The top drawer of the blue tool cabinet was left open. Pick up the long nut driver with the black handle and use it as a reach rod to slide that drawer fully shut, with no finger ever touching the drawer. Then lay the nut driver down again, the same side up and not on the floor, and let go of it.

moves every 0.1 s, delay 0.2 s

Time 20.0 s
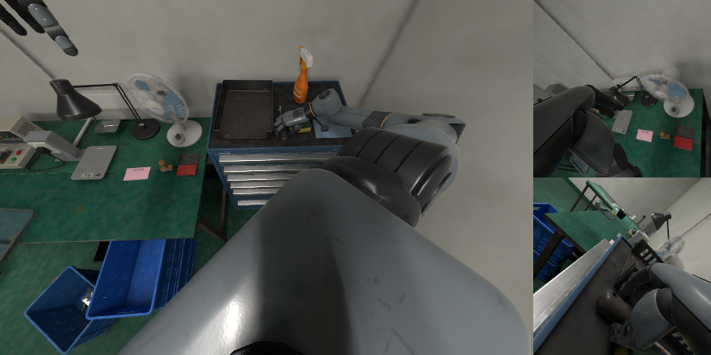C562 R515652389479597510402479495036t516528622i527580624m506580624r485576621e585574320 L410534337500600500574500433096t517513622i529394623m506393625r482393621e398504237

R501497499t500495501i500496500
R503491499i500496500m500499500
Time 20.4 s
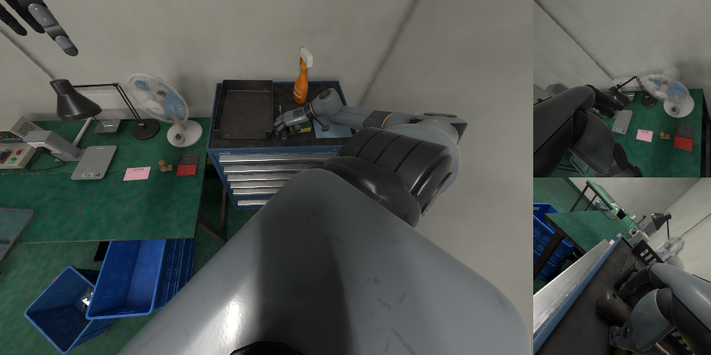C562 R515651389479597510402479495041t516523623i526578624m506582624r485576621e585574319 L410534337500600500574500433096t517513622i529394623m506393625r482393621e398504237

R505469494t501490500i501506500m500504500r499506500
R506462491t501485500i501512500m500511500r499512500
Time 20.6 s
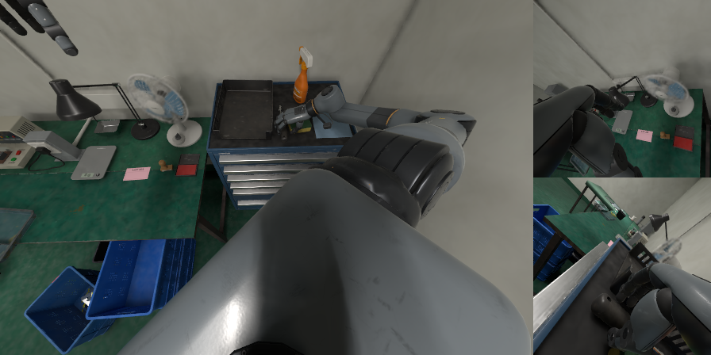C562 R516646389479597510402479495041t516521623i526576624m506581624r485576621e587571319 L410534337500600500574500433096t517513622i529394623m506393625r482393621e398504237

R505459484t501482500i501516500m500516500r499516500e516473487
R503461477t500482500i502516500m500517500r499516500e517475480
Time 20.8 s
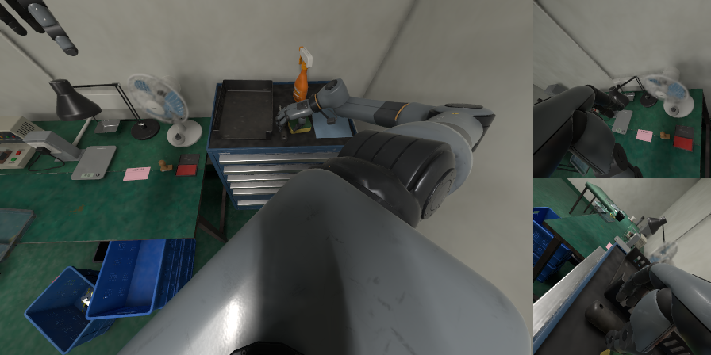C562 R518637387479597510402479495055t517512623i527582625m506585624r484582621e591563316 L410534337500600500574500433096t517513622i529394623m506393625r482393621e398504237

R502464473t500483499i501513500m500516500r499516500e516478477
R501467473t500486499i501510500r499514500e514487475
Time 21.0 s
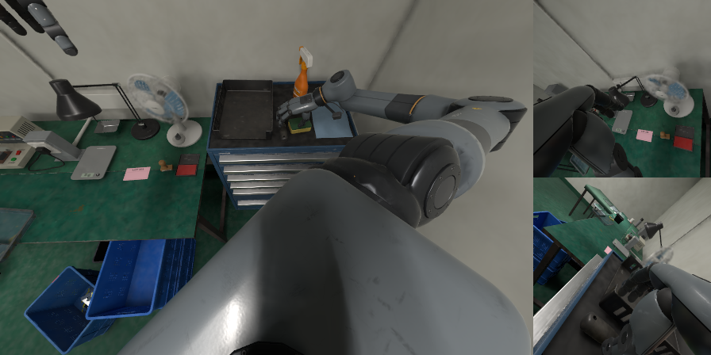C562 R518630383479597510402479495072t517504623i528591625m506594625r484591621e593560315 L410534337500600500574500433096t517513622i529394623m506393625r482393621e398504237

R501473477e510499477
R501481484i500504499e506506482
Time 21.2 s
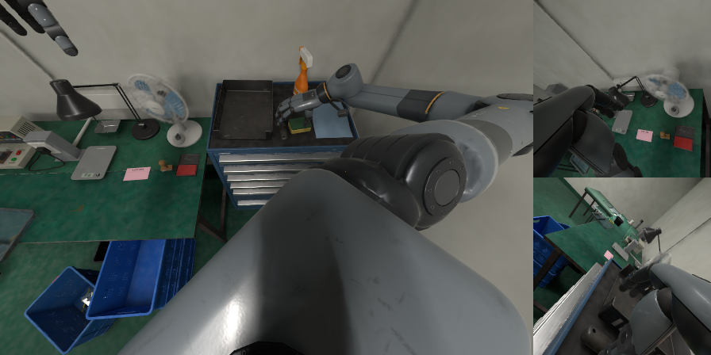C562 R519622378479597510402479495093t517493623i528600625m506604625r483601622e597555309 L410534337500600500574500433096t517513622i529394623m506393625r482393621e398504237

R500489491i500503499e503506489
R500496497499500500500e501505495
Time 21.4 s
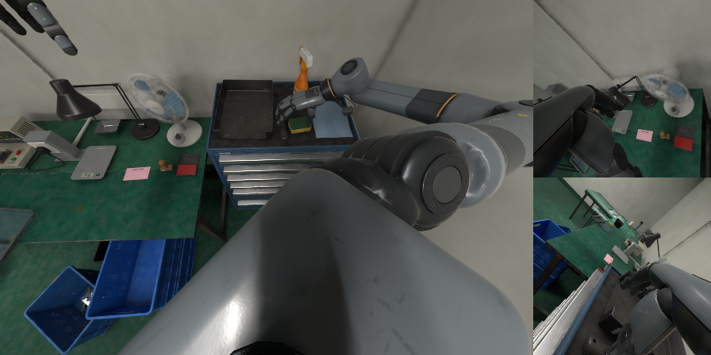C562 R519616372479597510402479495096t517487622i529604624m506607625r482607621e600555302 L410534337500600500574500433096t517513622i529394623m506393625r482393621e398504237

hold
R500500501
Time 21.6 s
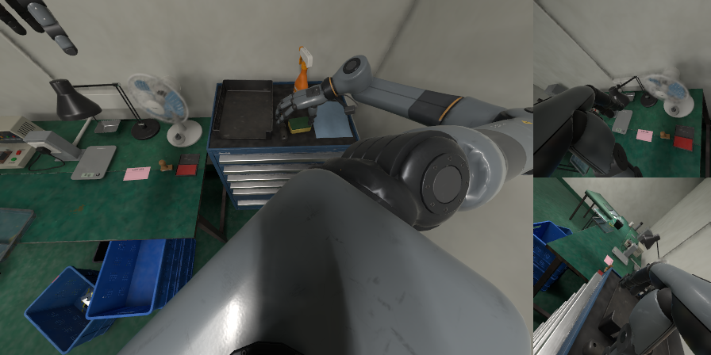C562 R519615371479597510402479495096t517487622i529606624m506607625r482607621e600556301 L410534337500600500574500433096t517513622i529394623m506393625r482393621e398504237

hold
hold
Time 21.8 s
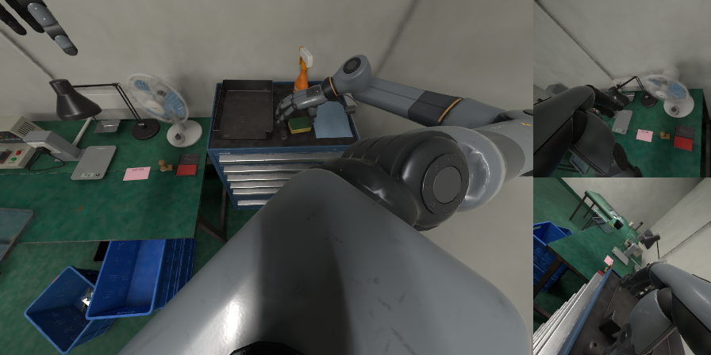C562 R519615371479597509402479496096t517487622i529606623m506607625r482607621e600556301 L410534337500600500574500433096t517513622i529394623m506393625r482393621e398504237

hold
hold
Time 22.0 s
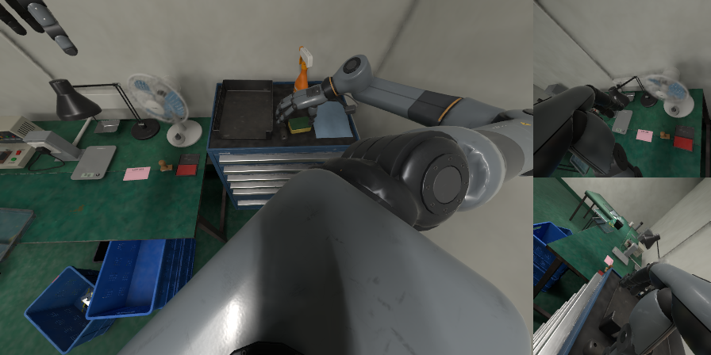C562 R519615371479597509402479495096t517487621i529606623m506607625r482607621e600556301 L410534337500600500574500433096t517513622i529394623m506393625r482393621e398504237

hold
hold
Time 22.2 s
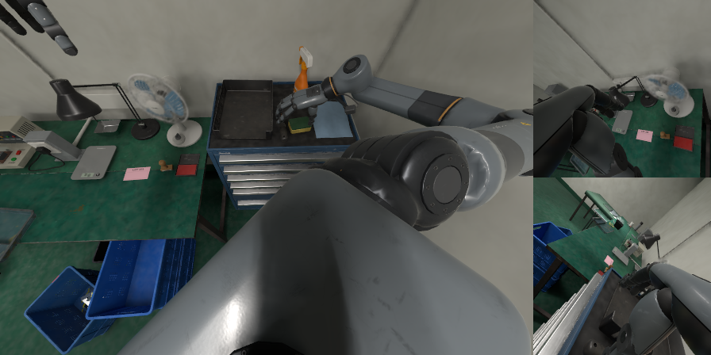C562 R519615372479597509402479495096t517487621i529606623m506607625r482607621e600556301 L410534337500600500574500433096t517513622i529394623m506393625r482393621e398504237

hold
hold
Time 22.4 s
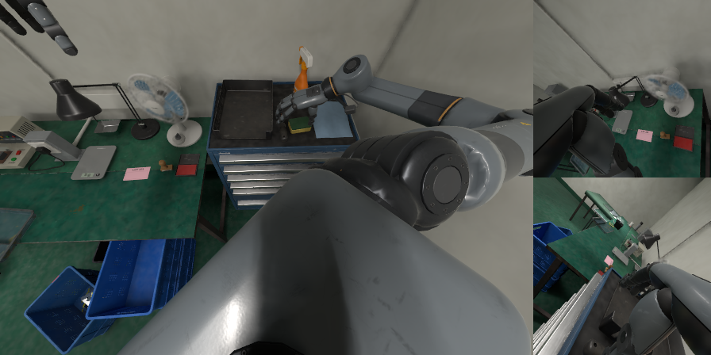C562 R519615372479597509402479495096t517487621i529606623m506607625r482607621e600556301 L410534337500600500574500433096t517513622i529394623m506393625r482393621e398504237

hold
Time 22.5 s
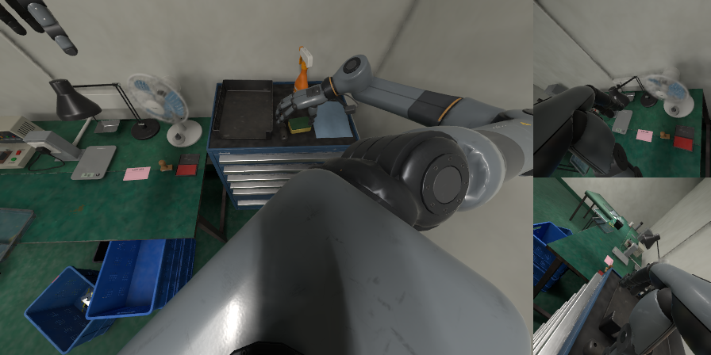C562 R519615371479597509402479495096t517487621i529606623m506607625r482607621e600556301 L410534337500600500574500433096t517513622i529394623m506393625r482393621e398504237

hold
hold
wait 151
done
